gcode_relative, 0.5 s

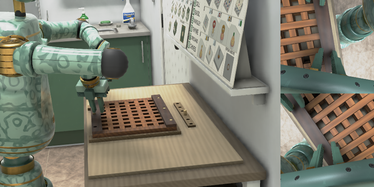R 321 1 69, 14 32 -94, 92 -39 1, 21. L 319 136 68, -14 -32 -94, -92 39 0, 21. Base. Camera 300 -1679 606, 10 95 -28, 99 -12 -5

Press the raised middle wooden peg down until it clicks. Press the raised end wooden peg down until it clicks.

T1 G91 G1 X0.4 Y0.6 Z-13.3 A0.0 B0.0 C0.0 S21.4
T2 G91 G1 X0.1 Y-0.3 Z-14.2 A0.0 B0.0 C0.0 S21.4
